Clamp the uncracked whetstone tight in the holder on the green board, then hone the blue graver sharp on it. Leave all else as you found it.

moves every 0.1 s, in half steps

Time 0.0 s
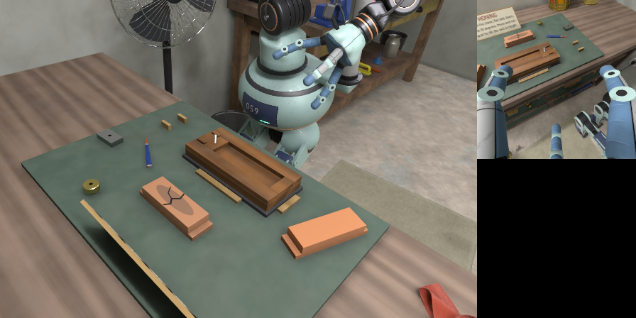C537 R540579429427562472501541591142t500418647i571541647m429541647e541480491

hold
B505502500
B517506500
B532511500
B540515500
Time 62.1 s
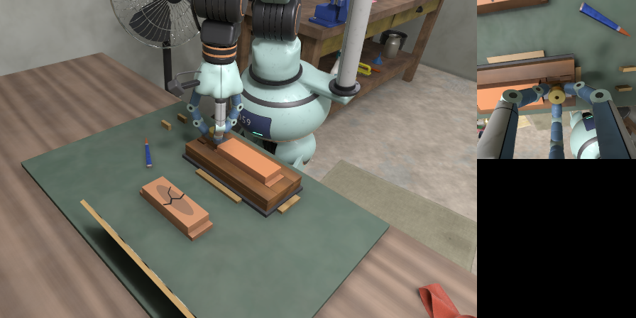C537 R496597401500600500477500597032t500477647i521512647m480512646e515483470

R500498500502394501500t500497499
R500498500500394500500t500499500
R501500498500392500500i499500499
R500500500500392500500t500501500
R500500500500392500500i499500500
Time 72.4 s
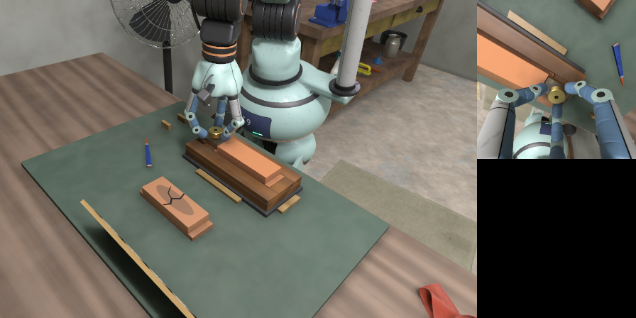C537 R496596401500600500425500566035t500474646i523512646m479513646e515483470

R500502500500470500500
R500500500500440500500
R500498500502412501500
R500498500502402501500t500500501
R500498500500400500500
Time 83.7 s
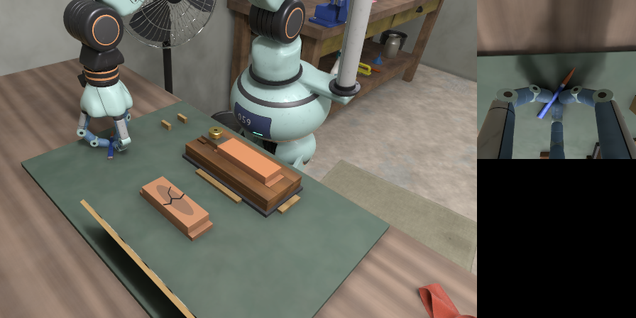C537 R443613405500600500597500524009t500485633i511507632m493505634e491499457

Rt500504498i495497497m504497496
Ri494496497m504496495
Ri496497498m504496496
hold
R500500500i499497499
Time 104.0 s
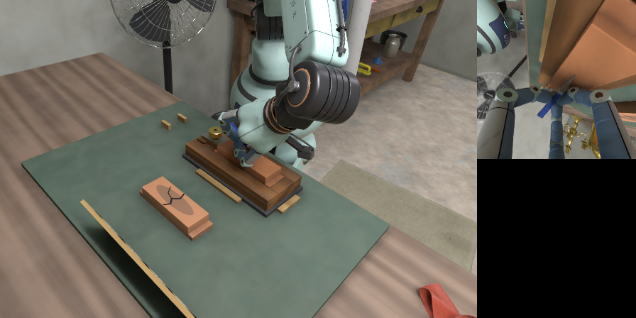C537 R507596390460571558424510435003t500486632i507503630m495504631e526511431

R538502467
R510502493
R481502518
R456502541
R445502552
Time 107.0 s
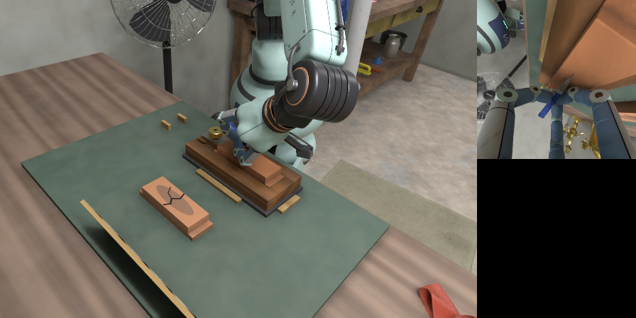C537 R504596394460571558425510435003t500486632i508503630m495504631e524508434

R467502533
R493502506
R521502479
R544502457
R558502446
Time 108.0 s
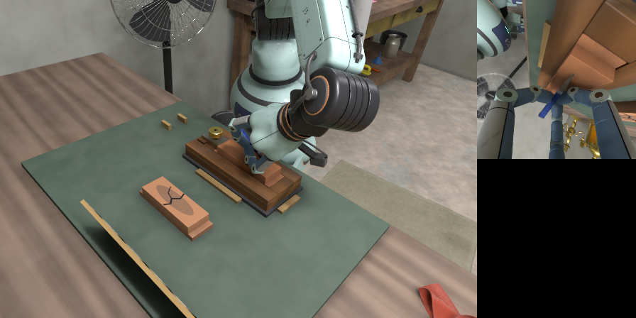C537 R510596388460571558424510435003t500486632i508503630m495504631e528512430

R445502552
R449502547
R467502533
R495502506
R521502479
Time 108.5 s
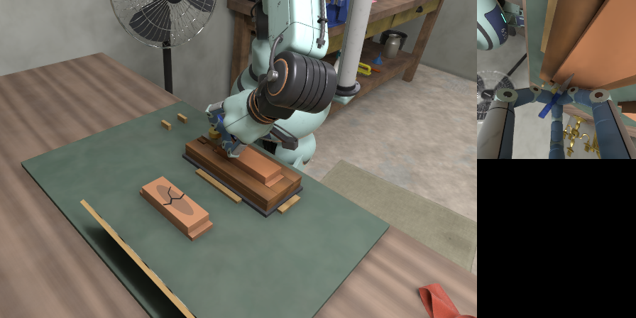C537 R500596398460571558425510435003t500486632i508503630m495504631e523506436

R544502457
R557502445
R551502451
R537502469
R510502493
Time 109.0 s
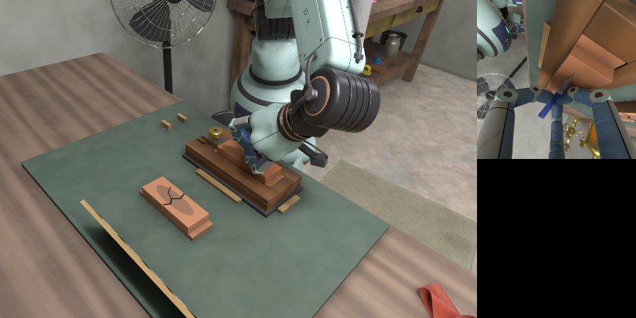C537 R510596387460571558424510435003t500486632i508503631m495504631e529514429

R481502518
R457502540
R444502553
R451502548
R467502533
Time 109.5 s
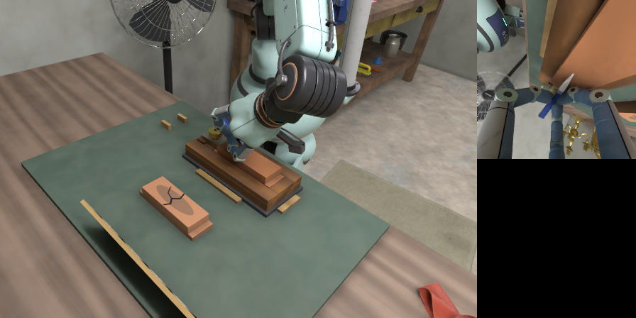C537 R501596396460571558425510435003t500486632i508503630m495504631e523506435

R493502506
R521502479
R544502457
R558502446
R551502451
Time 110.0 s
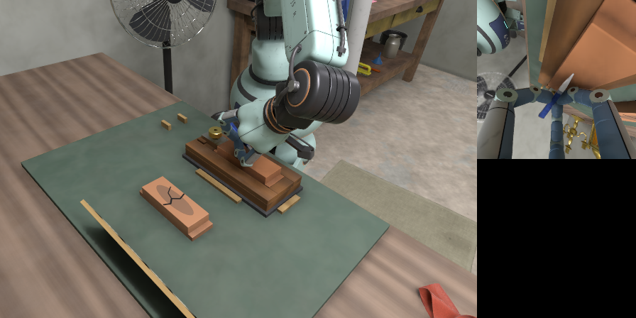C537 R507596390460571558424510435003t500486632i508503631m495504631e526511431

R538502465
R522502482
hold
R504502497
hold
R500502500
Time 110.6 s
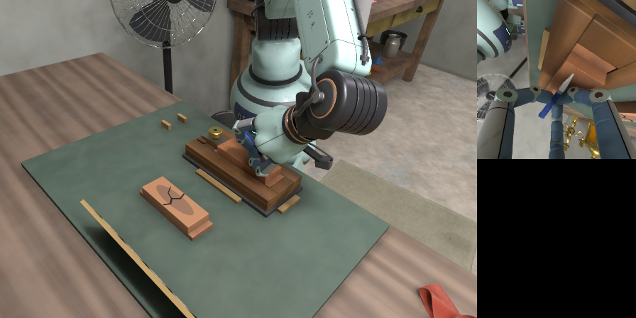C537 R512596386460571558424510435003t500486631i508503631m495504631e529515428

R488502512
R473502525
R456502541
R445502552
R451502548
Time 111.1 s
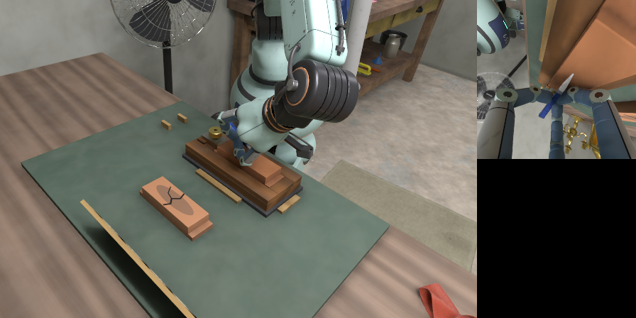C537 R504596394460571558425510435003t500486632i508503630m495504631e524508434

R467502533
R495502506
R521502479
R544502457
R557502445
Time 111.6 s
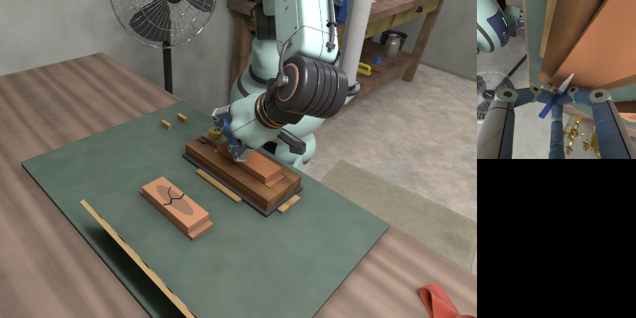C537 R504596394460571558424510435003t500486631i508503631m495504631e525508433

R551502451
R537502469
R510502493
R481502518
R457502540
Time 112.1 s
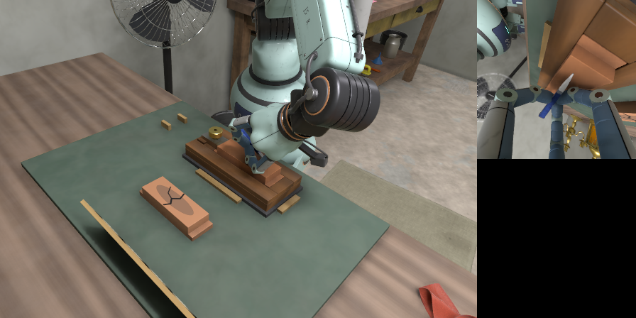C537 R510596388460571558424510435003t500486631i508503631m495504631e528512430

R444502553
R450502550
R467502533
R496502505
R521502479
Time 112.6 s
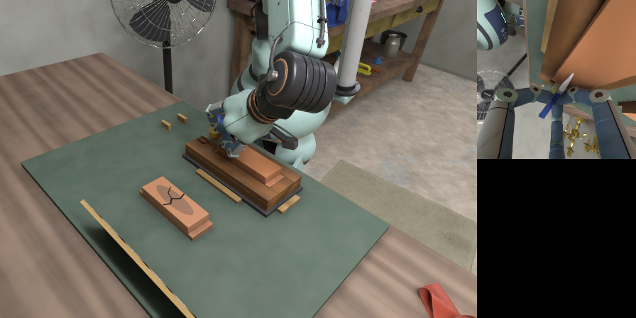C537 R500596398460571558425510435003t500486631i508503631m495504631e523506436

R544502457
R557502445
R551502451
R538502467
R510502493
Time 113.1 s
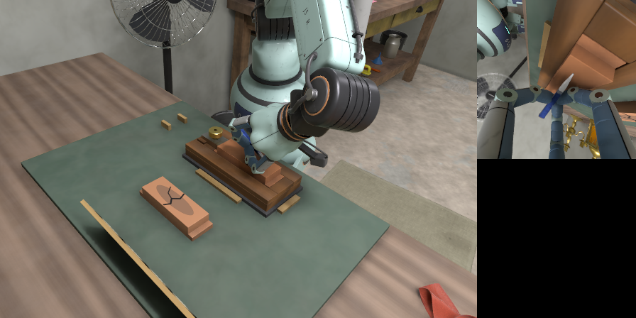C537 R511596387460571558424510435003t500486631i508503631m495504631e528514429

R481502518
R457502540
R445502552
R451502548
R467502533
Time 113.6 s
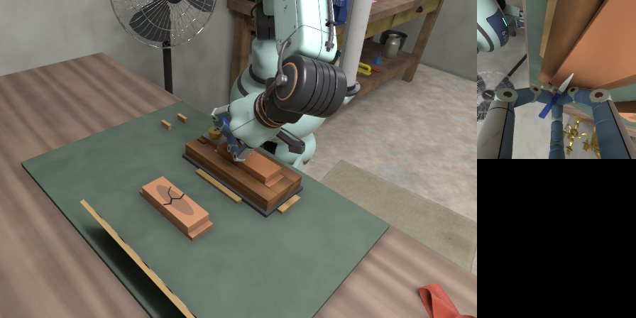C537 R501596397460571558425510435003t500486631i508503630m495504631e523506435

R495502506
R521502479
R544502457
R557502445
R551502451
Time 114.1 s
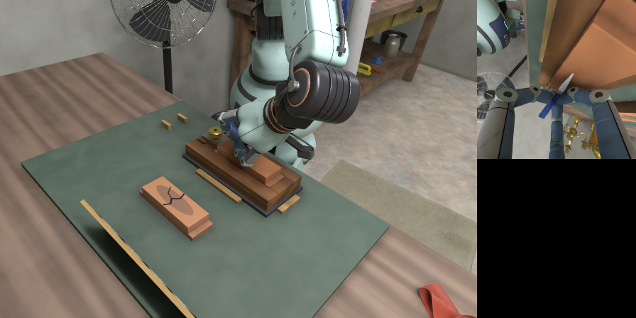C537 R507596390460571558424510435003t500486631i508503631m495504631e526511431

R538502465
R523502480
hold
hold
hold
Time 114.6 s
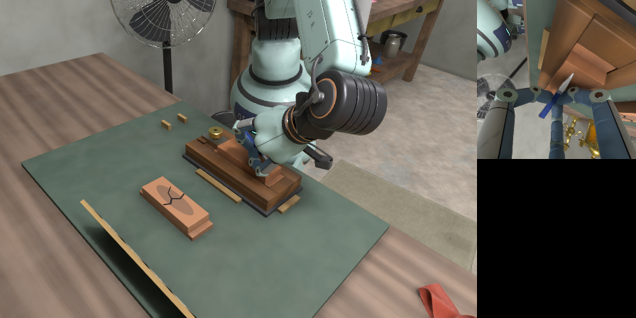C537 R512596386460571558424510435003t500486631i508503631m495504631e529515428

R503494499
R503486499501498498500
R500480500495494496500
R499476502489492490500
R499478502483488485500
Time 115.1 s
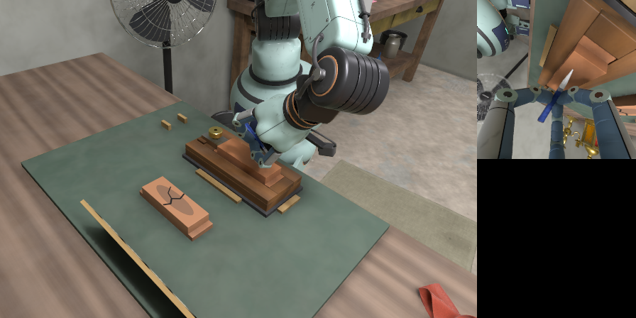C537 R512592386461575554427511432003t500486631i508503631m496504631e529510432

R496486503480484482500
R494490504476480480500
R494490504476480480500
R494490504476478480500
R491492505475476482500
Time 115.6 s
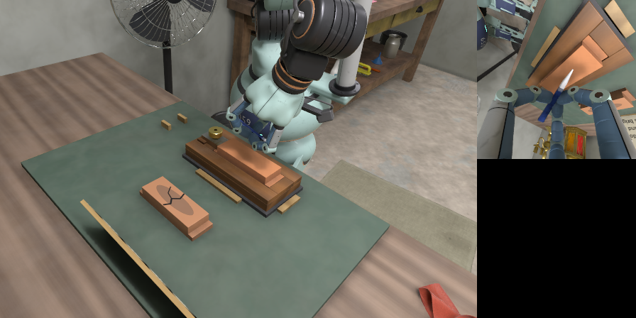C537 R511589386469591527445505417003t500486631i508503631m496504631e525496446

R489492506475476484500
R486492507475476486500
R486492507476474489500
R483492508476472489500
R481494509477472492500
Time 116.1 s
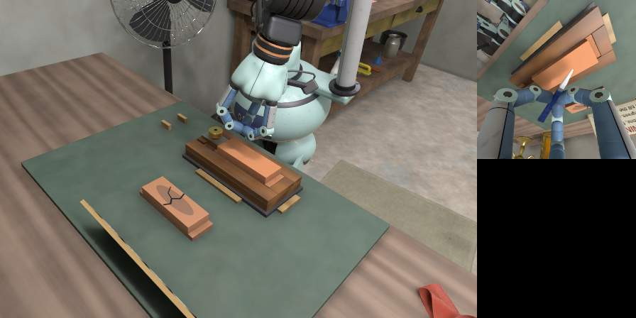C537 R507588387478597498467491406003t500486631i508503631m496504631e521485463

R479494508478472494500
R476494509479470497500
R473496510478468499500
R471496511479468503500
R468496512481468507500
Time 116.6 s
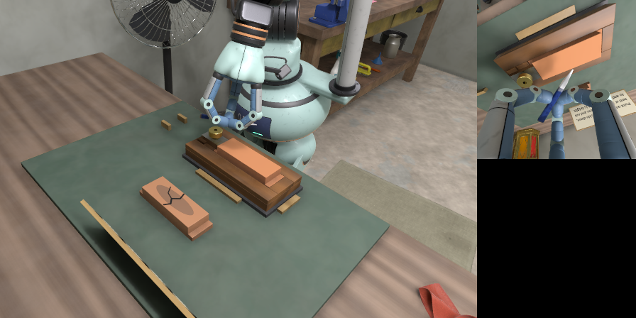C537 R500587389483595473495472404003t500486631i508503631m496504631e519480477

R465498513487468509500
R461500513489468510500
R459502512491466514500
R458500514494466517500
R458502514498468519500
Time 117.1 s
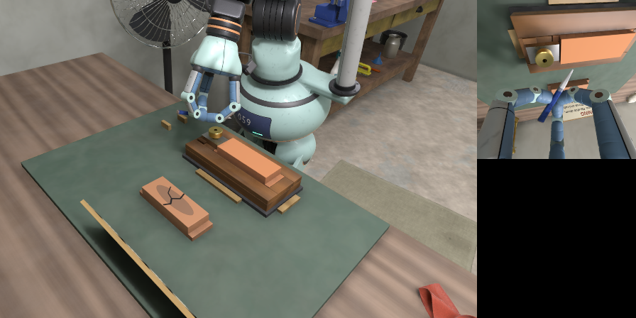C537 R489587392483590460529465411003t500486631i508503631m496504631e519478484

R457504513502470519500
R457506513506470520500
R457506513509468519500
R457508513511468518500i495489495
R457508511513470519500
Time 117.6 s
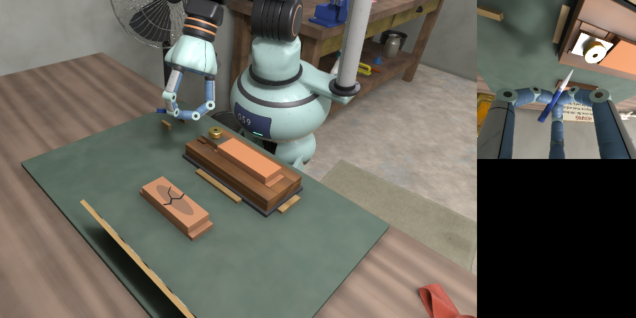C537 R477588396479589460559479422003t500486631i508503631m496504631e518478484

R460510510516472518500
R459512512517472517500
R459512512517470515500
R460514510518470513500
R463516509520470509500
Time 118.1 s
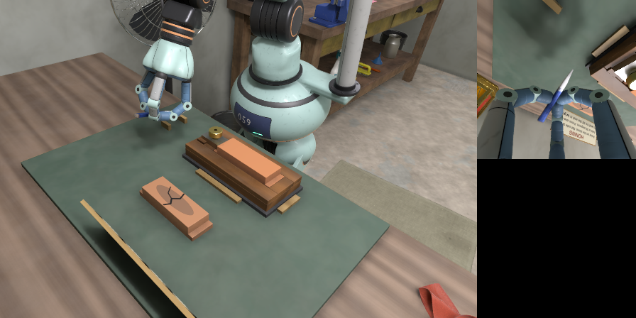C537 R466592399478592469581500441003t500486631i508503631m496504631e514480479

R465516508521470507500
R468518507519470507500
R468520507520468505500
R471522506519468502500
R472524507518468500500
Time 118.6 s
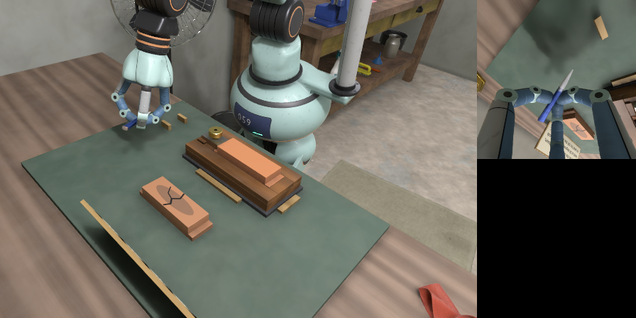C537 R458598401482596480594511469003t500486631i508503631m496504631e508484472

R477526507515466496500
R480526506513466495500
R481528502511466494500
R483530503509466491500
R488532503508468488500
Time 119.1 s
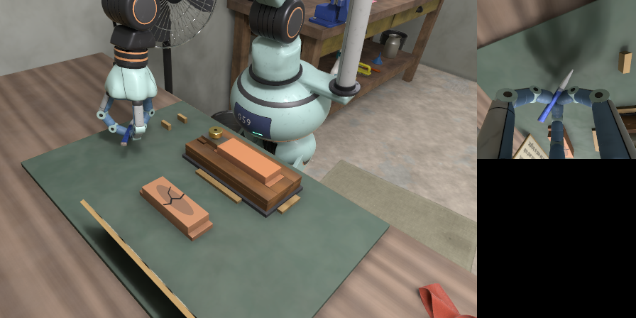C537 R453606403495599487600505501003t500486631i508503631m496504631e501490465

R492532503505470489500
R496530500502478492500
R498526499501486494500
R500518500t499518485i495489494
R499512502
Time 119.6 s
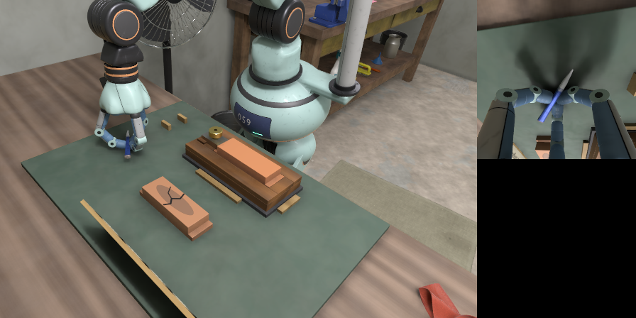C537 R452612403503599489599499516003t500486631i508503631m496504631e495495461

hold
hold
hold
R501500498500498500500t500510493i497495497m506493494
Rt500500499i499500500m501500500
R500498500t500498500i502501500m498501500
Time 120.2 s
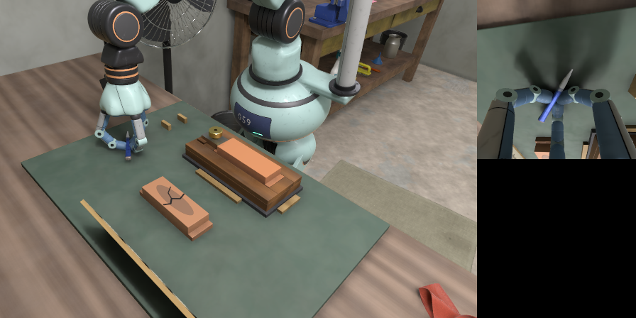C537 R452613403503599489599499517005t500485632i508504631m496505632e495495461

Rt500496500i503502500m496501500
Rt500491500i510506500m486506500
Rt500485502i516509501m481509500
Rt500490500i512507501m485507500
R500498500t500498500i506504501m492504501
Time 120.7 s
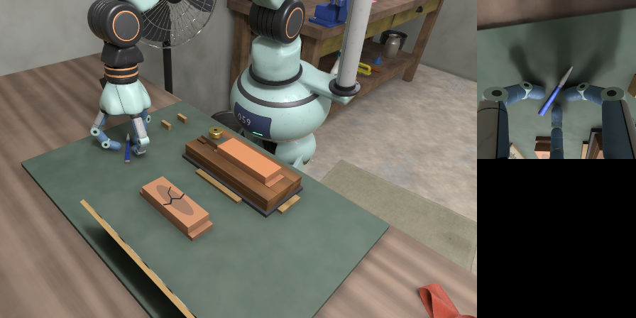C537 R452613403503599489599499517036t500471633i521511632m479512632e495495461

R500492500m498501501
R500484500t500503500
R502466501498502504500
R505448504497502507500
R508430511493500515500
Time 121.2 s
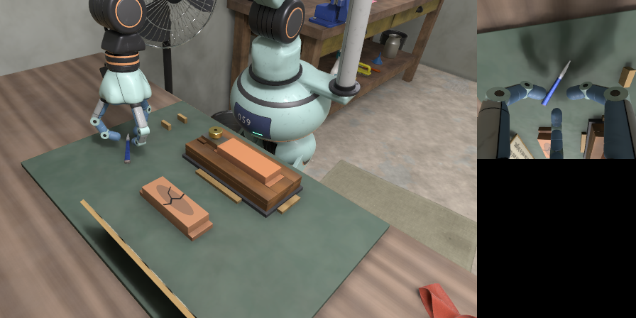C537 R453605403500599487599502516036t500474633i522512632m477513633e498491465

R511420514490502522500
R517416521486502525500
R523418526482502525500
R527426532478500523500
R526434534477500520500
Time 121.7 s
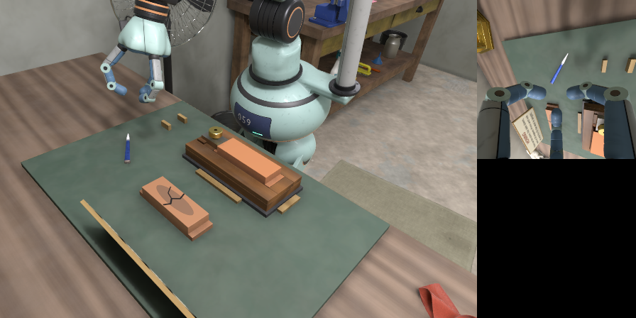C537 R457583409478594473596526513036t500474633i522512632m477513633e516478485

R520450527482500514500
R512468517489500510500
R506486507
hold
hold
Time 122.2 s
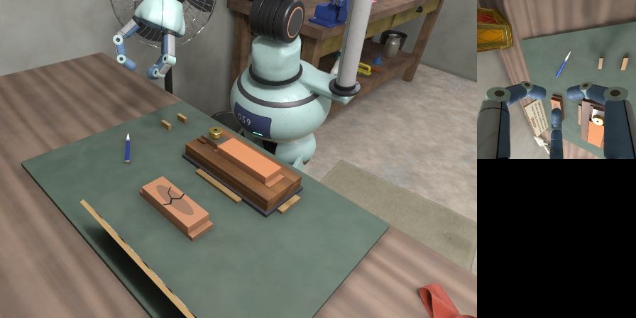C537 R460575413471588464593535510036t500474633i522512632m477513633e524476495

hold
hold
hold
hold
hold
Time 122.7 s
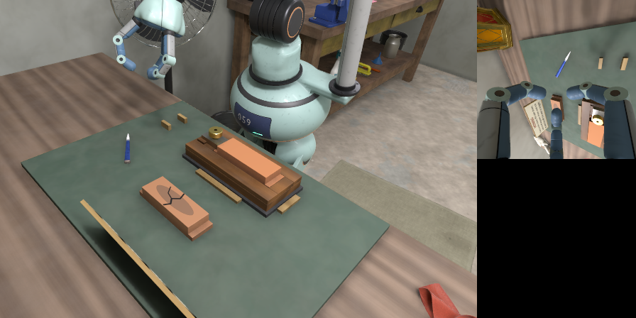C537 R460575413471589464593535510036t500474633i522512632m477513633e524476495

hold
hold
hold
hold
hold
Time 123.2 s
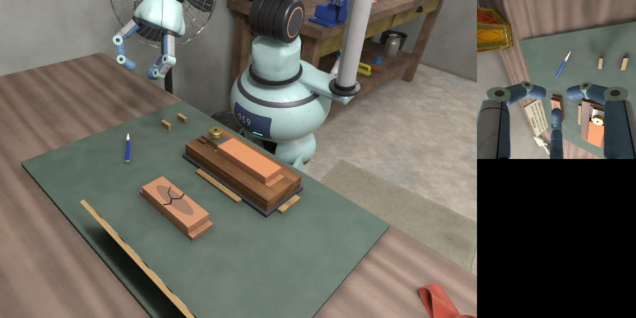C537 R460575413471589464593535510036t500474633i522512632m477513633e524476495

done
